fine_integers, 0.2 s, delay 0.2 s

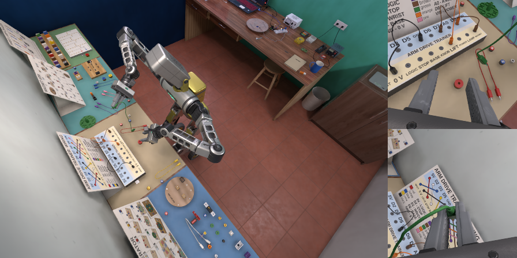R 450 -27 445, 83 48 -26, 45 -32 83, 11. L 402 108 231, 52 -53 -67, -72 -69 0, 40. Base. Camera 515 620 1245, -34 -32 -88, -78 62 8
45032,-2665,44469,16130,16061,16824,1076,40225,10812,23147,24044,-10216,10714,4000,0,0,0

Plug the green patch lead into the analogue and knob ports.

45028,-2691,44467,16144,16051,16830,0,40234,10816,23131,24031,-10229,10734,4000,16,-1,0
